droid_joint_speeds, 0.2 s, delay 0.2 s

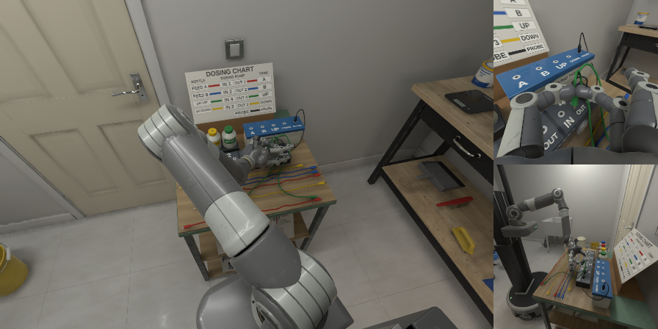R joints -18 66 -31 112 80 -57 113, 628 -322 903, 45 -86 -23, -89 -46 0, 0, tips 0 -12 158, 30 95 176, 0 9 161, -30 94 176. Torso joints 800. Base. Head -28 50. Camera 8 122 1665, 57 -30 -77, -46 -89 0

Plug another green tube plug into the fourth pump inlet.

[-0.04, 0.30, -0.01, -0.29, 0.36, -0.26, 0.01, 1.00, 0.000, 0.000, 0.000, 0.000, 0.000, 0.000, 0.000, 0.000, 0.000, 0.000, 0.000, 0.000, 0.000, 0.000, 0.000, 0.00, 0.00, 0.00]
